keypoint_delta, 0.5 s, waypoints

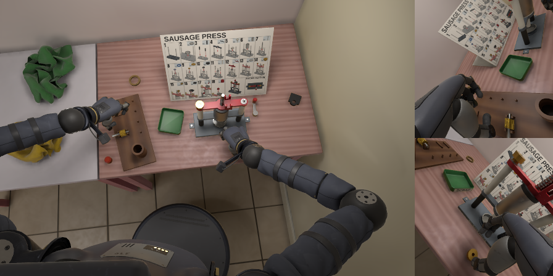R 77 1031 261, 0 100 -1, -44 1 90, 49, tips 15 15 125, 24 78 126, 6 79 125, -10 40 66, -21 39 59. L -318 977 342, 0 100 0, -60 0 -80, 21, tips 17 -22 107, 17 -71 108, 7 -44 74, -10 -40 66, -22 -39 59. Base. Camera 1869, 0 96 27, 100 0 0

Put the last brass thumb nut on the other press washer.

R513539500500500502499499502t500500500i500500500m500500500r500500499l500500500 L500500500503500504497500496t500500500i500500500m500500499r500500500l500500500 B500500500
